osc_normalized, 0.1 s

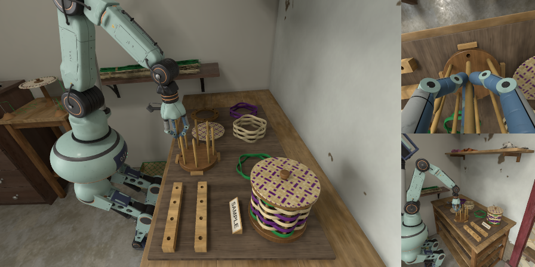R 355 -101 153, 0 0 -100, 63 78 0, 5, tips 0 -8 146, 9 5 146, -11 6 146. Base. Camera 509 -745 591, -8 82 -56, 100 3 -9

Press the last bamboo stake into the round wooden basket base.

[0.001, 0.001, -0.064, 0.000, 0.000, 0.000, 1.00, 0.000, 0.000, 0.000, 0.000, 0.000, 0.000, 0.000, 0.000, 0.000, 0.000, 0.000, 0.000]
